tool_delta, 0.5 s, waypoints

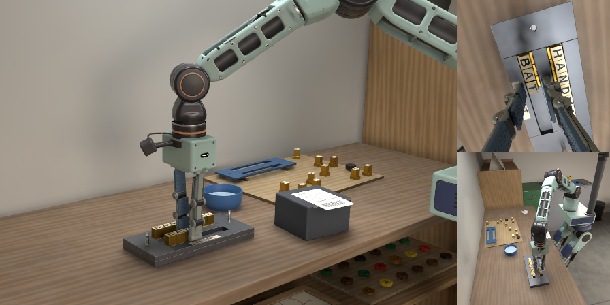R -69 448 1170, 0 100 0, -65 0 76, 28. Base. Camera 1298, 1 25 97, 100 -2 0

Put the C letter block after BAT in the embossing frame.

R496501474500500500501 B500500500
